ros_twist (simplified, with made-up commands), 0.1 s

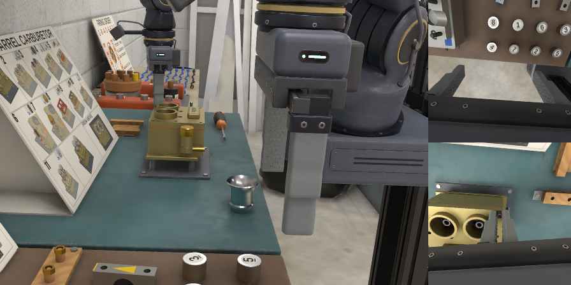R 417 -92 902, -1 0 -100, 16 -99 0, 7. L 260 587 988, 0 0 -100, 0 -100 0, 110. Base. Camera 331 936 1128, -4 -95 -30, -100 3 5

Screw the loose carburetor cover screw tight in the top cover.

right_twist: {linear: {x: -0.001, y: 0.002, z: -0.003}, angular: {x: -0.01, y: -0.03, z: -1.96}}
right_gripper: {position: 0.000}
left_twist: {linear: {x: 0.000, y: 0.000, z: 0.000}, angular: {x: 0.00, y: 0.00, z: 0.00}}
left_gripper: {position: 0.110}
cmd_vel: {linear: {x: 0.000, y: 0.000}, angular: {z: 0.00}}
